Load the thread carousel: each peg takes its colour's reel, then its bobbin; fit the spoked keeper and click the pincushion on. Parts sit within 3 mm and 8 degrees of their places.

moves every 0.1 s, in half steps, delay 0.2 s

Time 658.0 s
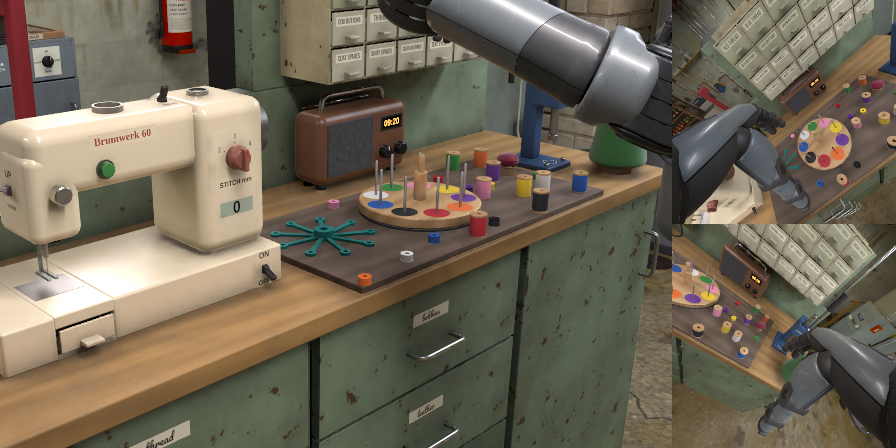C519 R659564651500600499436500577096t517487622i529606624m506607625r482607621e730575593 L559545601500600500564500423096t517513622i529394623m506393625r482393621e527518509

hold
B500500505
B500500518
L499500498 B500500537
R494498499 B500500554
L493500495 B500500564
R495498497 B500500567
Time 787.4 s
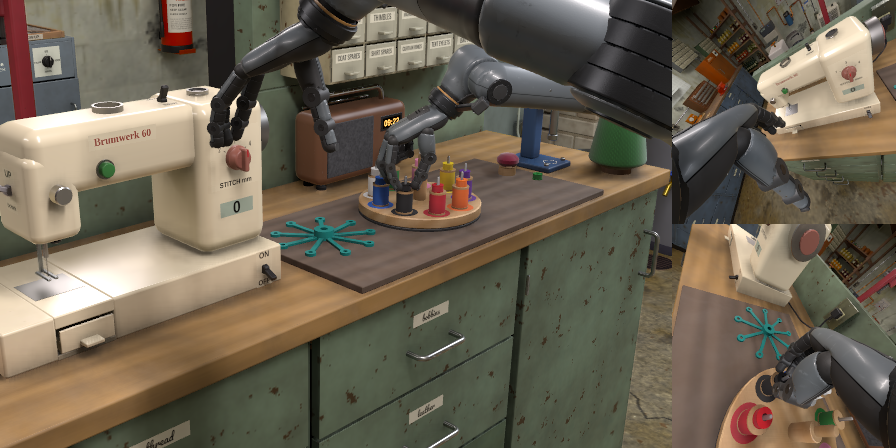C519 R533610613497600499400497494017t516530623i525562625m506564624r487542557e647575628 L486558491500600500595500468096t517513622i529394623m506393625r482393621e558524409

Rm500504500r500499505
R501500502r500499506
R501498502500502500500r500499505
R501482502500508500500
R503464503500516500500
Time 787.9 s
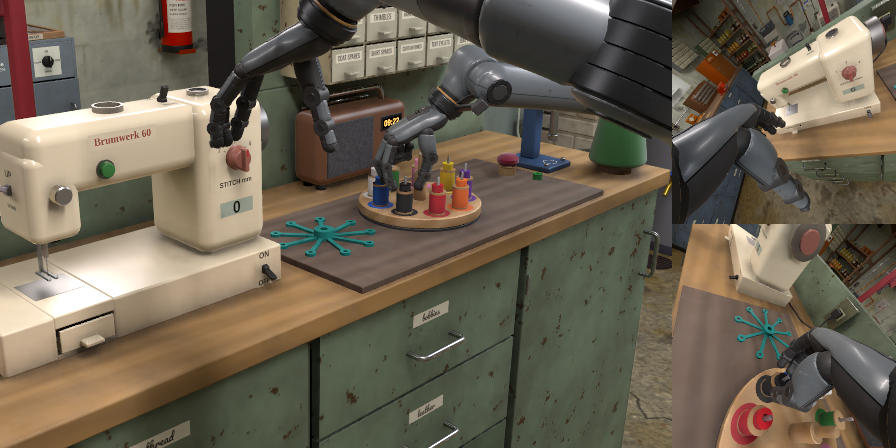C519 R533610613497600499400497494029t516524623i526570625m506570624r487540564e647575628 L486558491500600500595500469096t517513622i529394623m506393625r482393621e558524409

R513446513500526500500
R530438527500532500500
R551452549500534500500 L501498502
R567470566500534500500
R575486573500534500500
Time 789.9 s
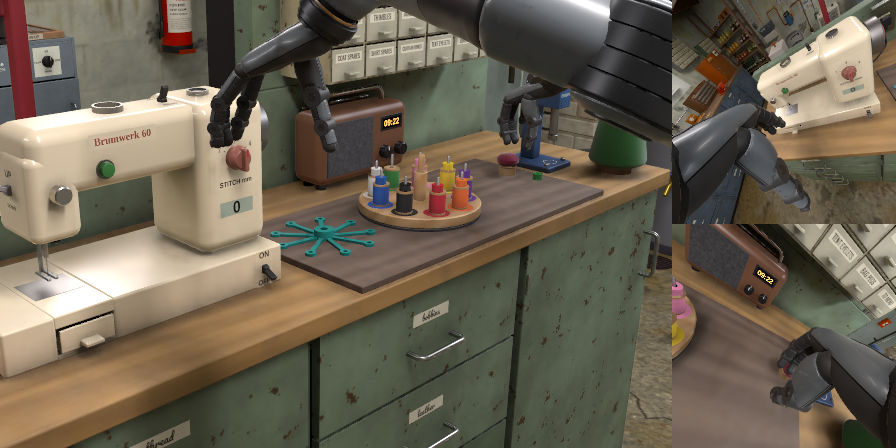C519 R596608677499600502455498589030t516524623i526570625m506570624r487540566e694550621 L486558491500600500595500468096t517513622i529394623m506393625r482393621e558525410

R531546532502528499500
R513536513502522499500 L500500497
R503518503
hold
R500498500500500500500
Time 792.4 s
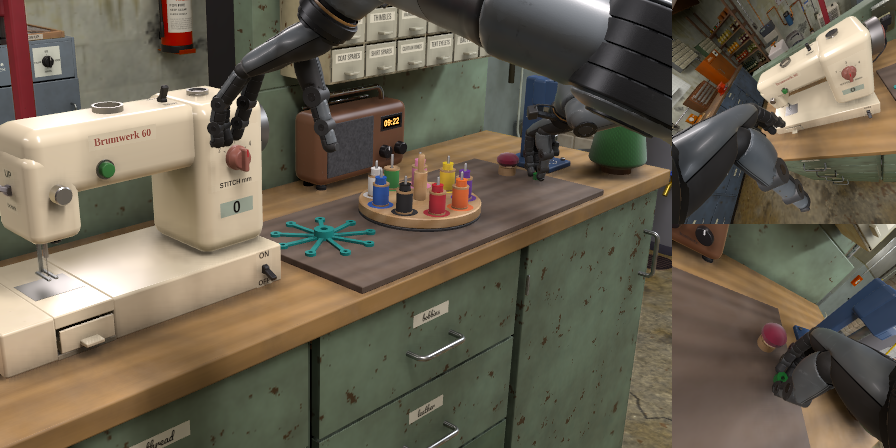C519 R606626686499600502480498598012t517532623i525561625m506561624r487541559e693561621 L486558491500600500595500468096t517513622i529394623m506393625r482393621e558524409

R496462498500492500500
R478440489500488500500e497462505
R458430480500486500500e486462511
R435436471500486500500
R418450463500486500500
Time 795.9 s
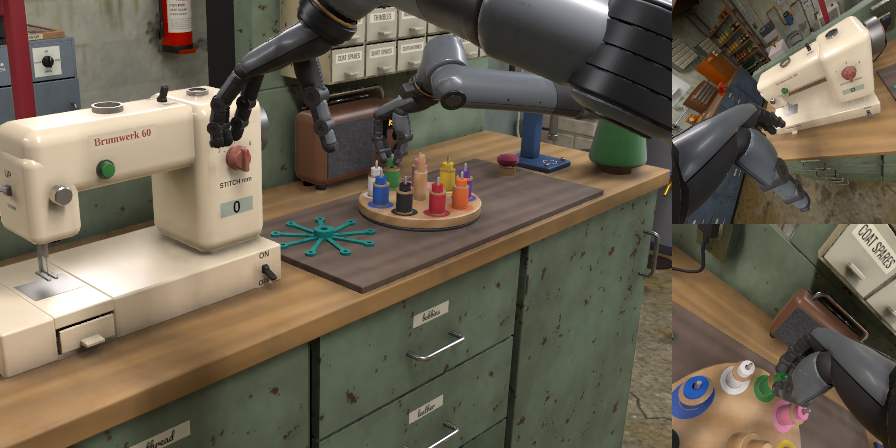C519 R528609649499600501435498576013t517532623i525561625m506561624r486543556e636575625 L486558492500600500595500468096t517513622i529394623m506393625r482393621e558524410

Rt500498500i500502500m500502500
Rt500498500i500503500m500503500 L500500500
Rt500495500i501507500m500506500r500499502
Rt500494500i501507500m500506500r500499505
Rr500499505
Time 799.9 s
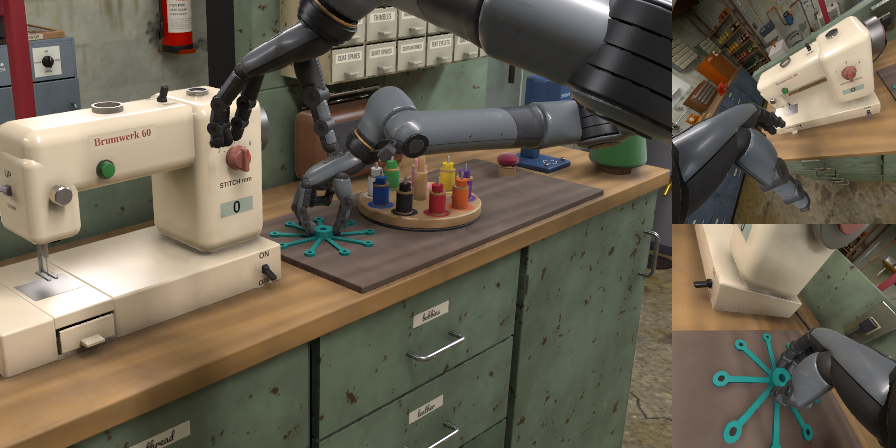C519 R498624597498600500400498508025t516526623i525568625m506567624r487540565e612580611 L486558491500600500595500468096t517513622i529394623m506393625r482393621e558524409

R500490500t503524492i499485496m500489496r500500497
R500472500500502500500r500500497
R503444503500504500500r500500497
R510418510500506500500
R524404519500506500500r500501497
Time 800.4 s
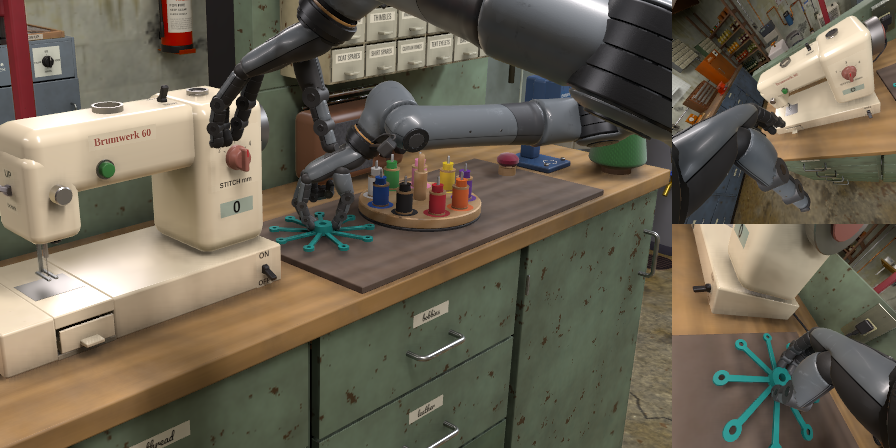C519 R498618597498600499400498509024t516527623i525568625m506566624r487540560e612578612 L486558491500600500595500468096t517513622i529394623m506393625r482393621e558525409

R542408533500506500500t503526492m500489496
R556422547500506500500t503527491i499484495m500488496
R568440555500506500500r500501499e560474544
R576454562499506498500
R582468565499506498500
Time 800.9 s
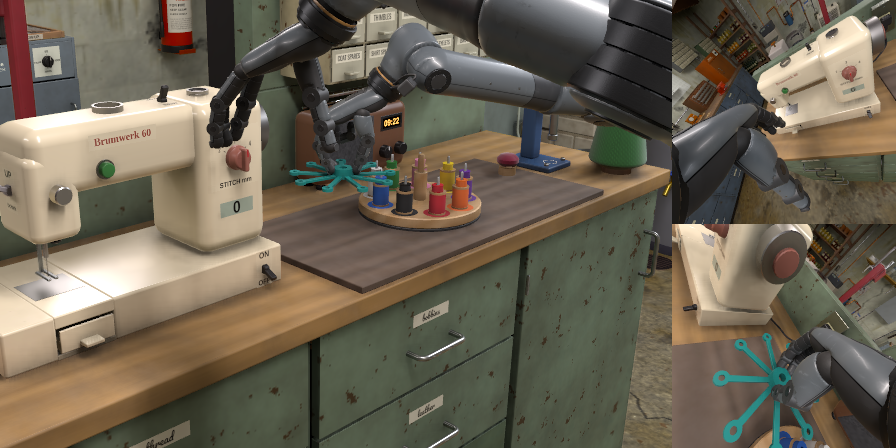C519 R510596607497600500401497515024t516527623i525568625m506566624r487541557e622571621 L486558491500600500595500468096t517513622i529394623m506393625r482393621e558525409

R581480568500506500500
R584492568502506499500
R583504567500506497500
R576514562499506498500
R559520550499506498500
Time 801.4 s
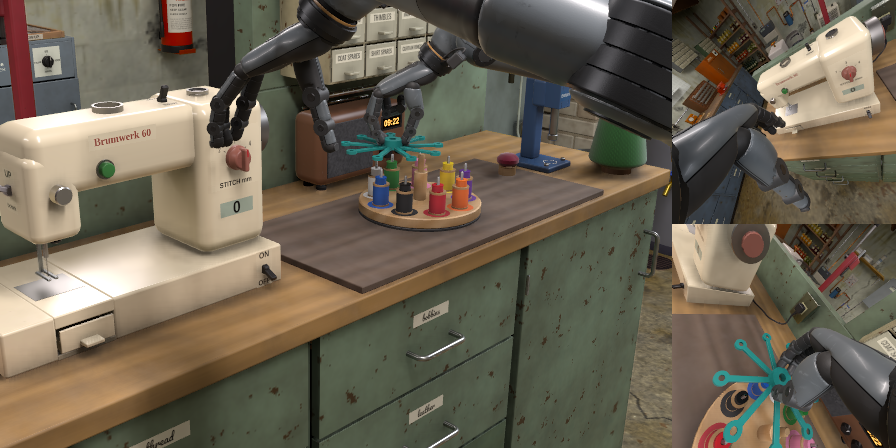C519 R532592625497600500402497521024t516527623i525567625m506566624r487542557e644568629 L486558492500600500595500468096t517513622i529394623m506393625r482393621e558525410

R538524531
R518518516500502500500 L499500498
hold
R500502500502502499500
hold
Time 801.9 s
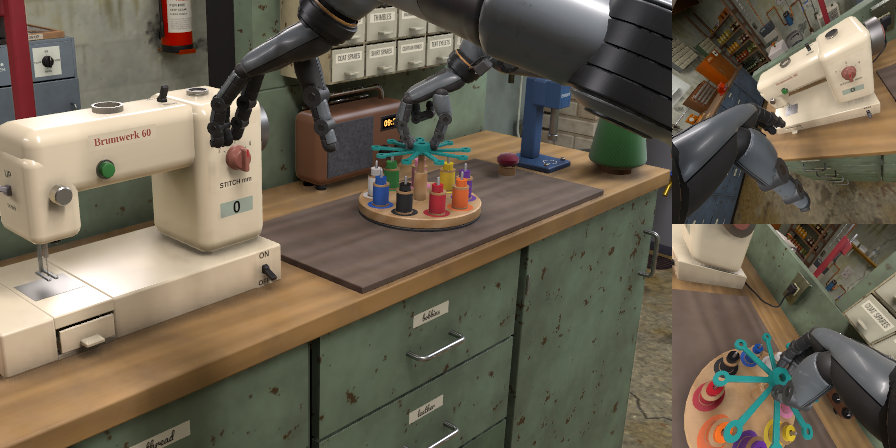C519 R541597633497600500403497524024t516527623i525567625m506566624r487542557e655568630 L486558491500600500595500468096t517513622i529394623m506393625r482393621e558525409

R500500500500500500500
R500502500
R503508500
R503516500500502500500 L501500502
R503524500
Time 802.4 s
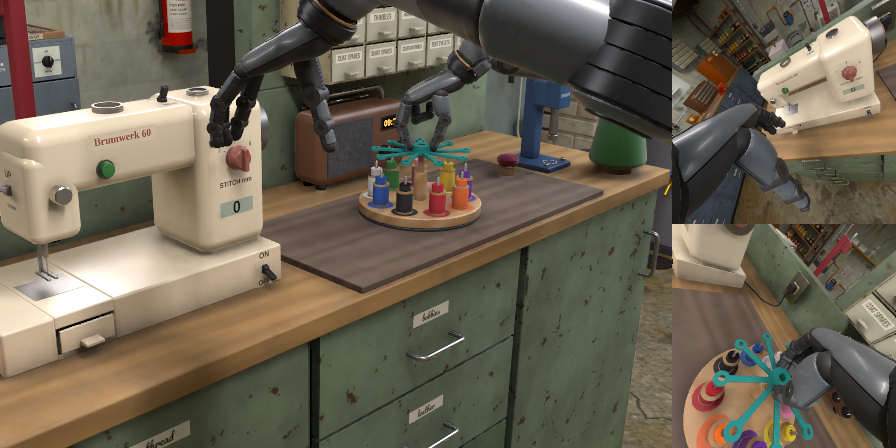C519 R541598633498600500403498524024t516527623i525568625m506566624r487542557e655568630 L486558491500600500595500468096t517513622i529394623m506393625r482393621e558525409

R500526500
R500520500
R500514500
R500516500
R500514500t502514497i499492498m500494498
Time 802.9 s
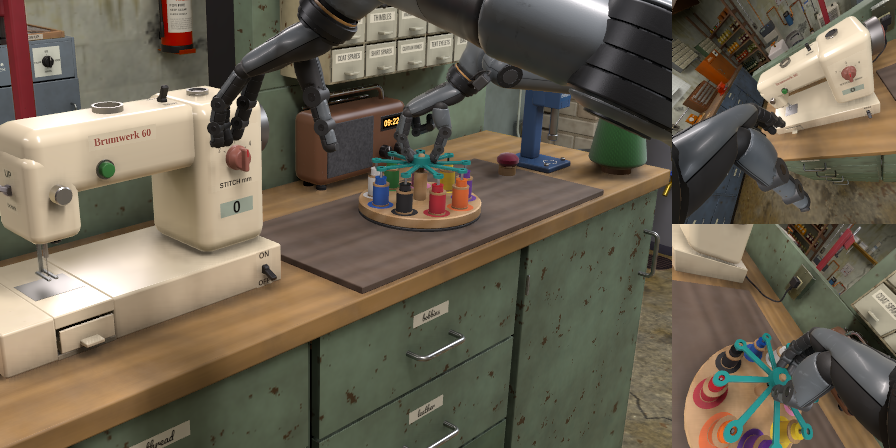C519 R541603633498600500403498525024t516527623i525567625m506566624r487542557e656570629 L486558492500600500595500468096t517513622i529394623m506393625r482393621e558525410

R502510499t500499500i500499500m500499500
Ri500501500m500501500
R500502500t500499500i500502500m500502500 L499500498
Rt500499500i500502500m500502500
Rt500498500i500503500m500503500
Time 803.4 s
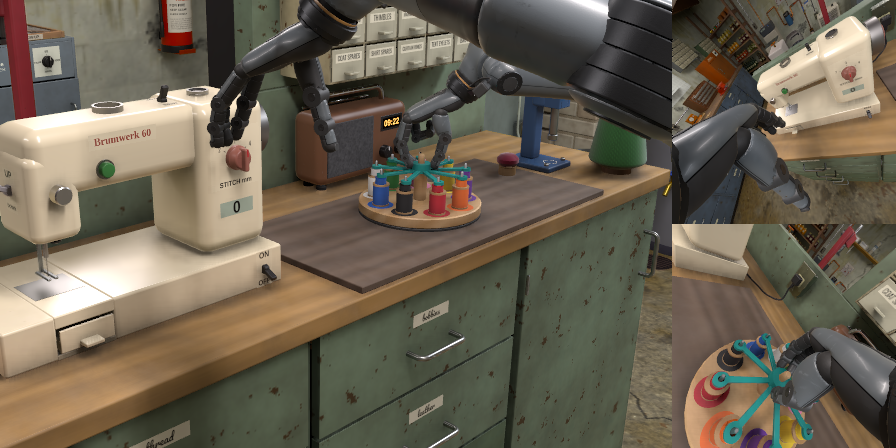C519 R541605633498600500403498525028t516524623i526569625m506568624r487542557e656571629 L486558491500600500595500468096t517513622i529394623m506393625r482393621e558525410

Rt501492500i501507500m500507500r500499504
Rt501492500i501506500r500499505
Rt501492500i500503500r500498506
Rt500498500r500499505
R500496500t500501500m500501500r500500504
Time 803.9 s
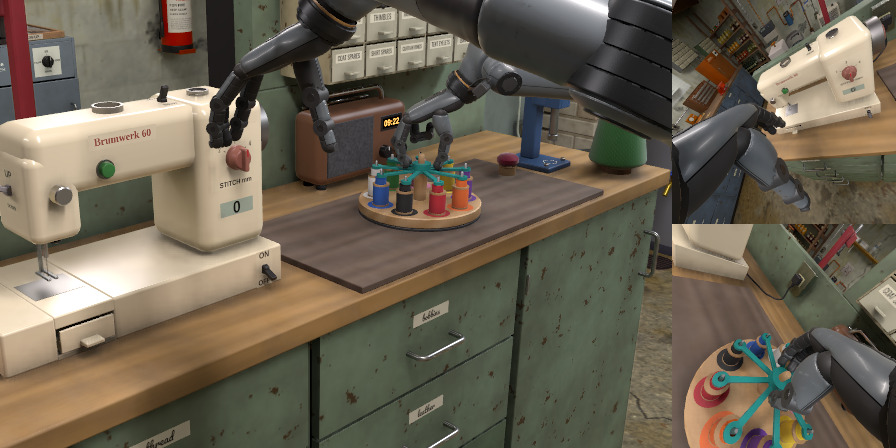C519 R541606633498600500403498525043t517516623i526576625m506575624r487540562e656571629 L486558491500600500595500468096t517513622i529394623m506393625r482393621e558525410

R501480502500506500500
R505464506500512500500t500499500i500503500m500503500e502478506
R524458529500518500500t500493500i501508500m500508500r500500501e519468508
R546460556500520500500m500507500e538468505
R564476575499522498500
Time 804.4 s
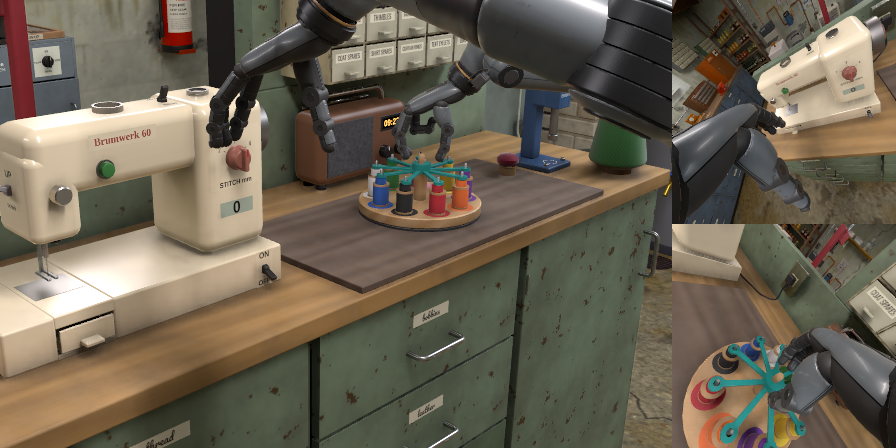C519 R543600635498600500406498533049t517514623i527579625m506579625r487540566e657567630 L486558491500600500595500468096t517513622i529394623m506393625r482393621e558525410

R568494584499524498500 L503498503
R568508586500524500500
R566514583500524500500 L500500500
R566518581500522497500
R566522581500522497500 L500500497
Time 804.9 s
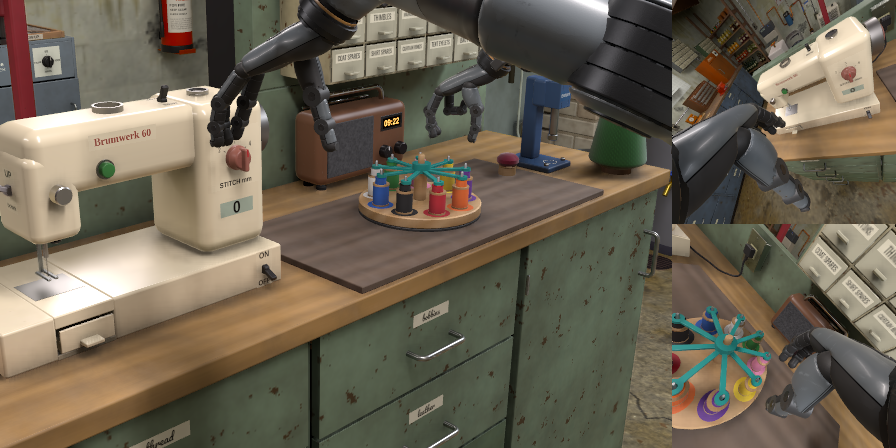C519 R561598657498600500415498553058t517510623i527584625m506584624r487540567e672560629 L486558492500600500595500468096t517513622i529394623m506393625r482393621e558524410

R567526582500522500500
R567528582500524500500e528482493
R567528582502524499500e525482493
R565532579502522499500
R562534576499522498500
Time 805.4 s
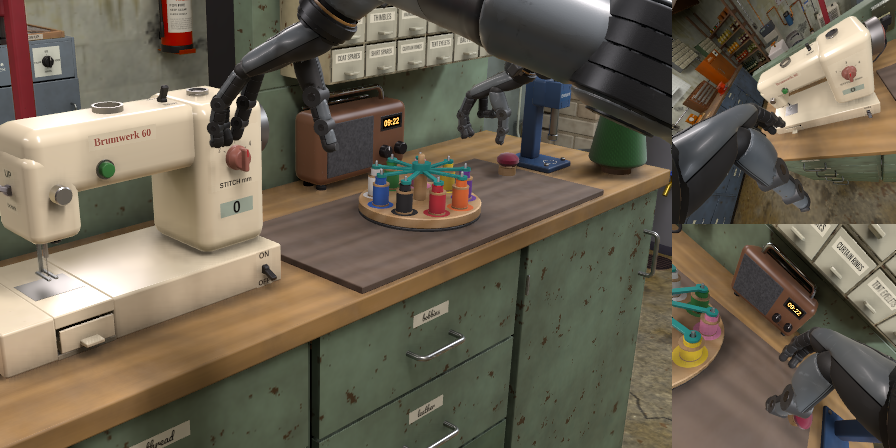C519 R579605680499600500428499570058t517510623i527584625m506584624r487540567e681555627 L486558491500600500595500468096t517513622i529394623m506393625r482393621e558524409

R556532568499524498500
R541530550500520500500
R524522529502514499500
R510510512502508499500
R503502503
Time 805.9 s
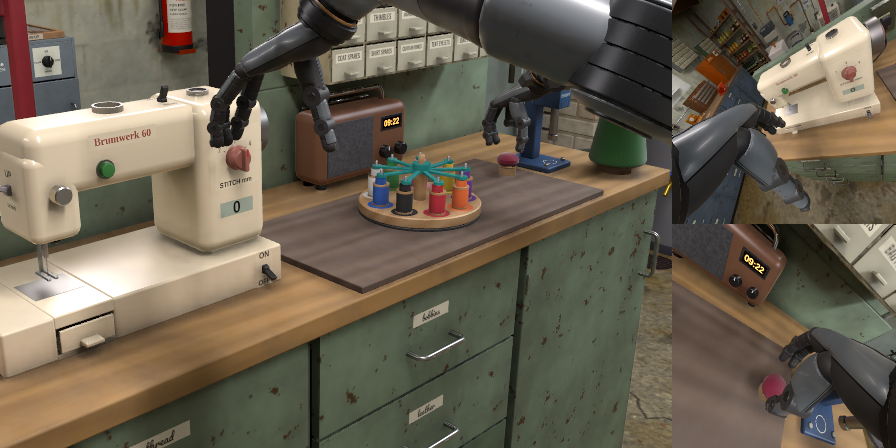C519 R591613695500600499442501582058t517510623i527584625m506584624r487540567e682558627 L486558492500600500595500468096t517513622i529394623m506393625r482393621e558524409

hold
hold
R500520497
R500540497
R502550499
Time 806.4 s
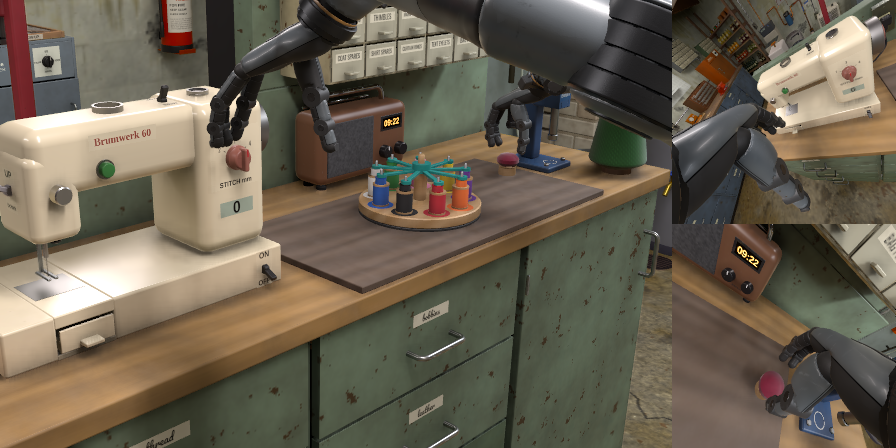C519 R592615696500600500443500582058t517510623i527584625m506584624r487540567e682559627 L486558491500600500595500468096t517513622i529394623m506393625r482393621e558524409

R500546500t500504500i500498500m500497500
R500532500t500510500i499492500m500492500
R500514500t500513500i499489500m500488500
R500504500t500511500i499488500m500488500
Rt500510500i499487500m500488500
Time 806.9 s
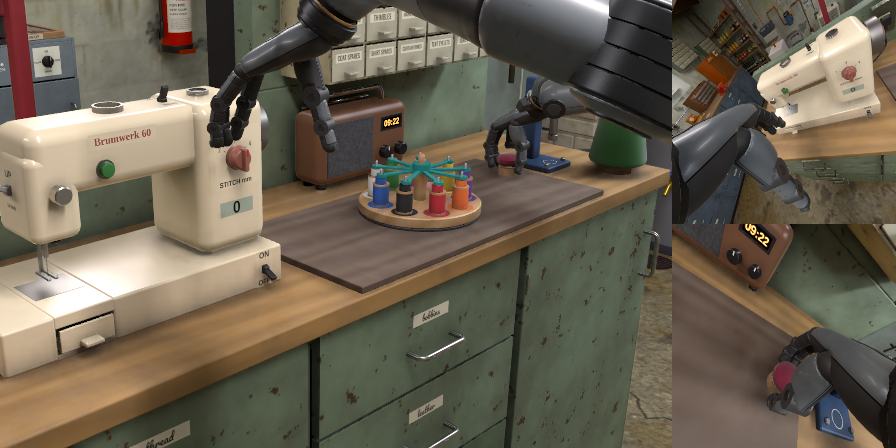C519 R592625696500600500443500582042t517518624i526577625m506576625r487540567e681564626 L486558491500600500595500468096t517513622i529394623m506393625r482393621e558524409

Rt500509500i499488500m500489500
Rt500499500i500498500m500499500
Rt501511497i500496498m500496497r500500499
Rt503523493i499491496m500492495r500500497
R499498498t503529490i499486495m500487494
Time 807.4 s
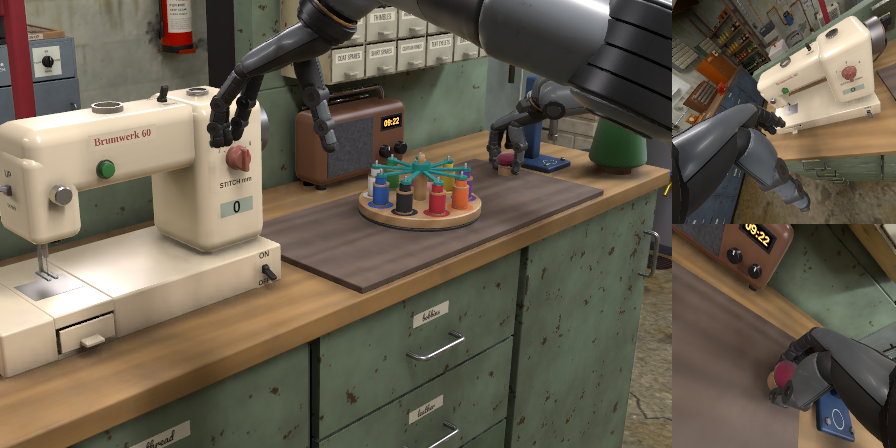C519 R592625696500600500443500582029t516522624i525568625m506568625r487540566e681564626 L486558491500600500595500468096t517513622i529394623m506393625r482393621e558524409

R494484492500498500500t503526492r500500497
R486468483500496500500t502519494i499488497m500489496r500500497
R468454461500492500500t502518496i499489498m500490497r500500497
R449448441500490500500t502518495r500500497
R439448428500490500500r500500497
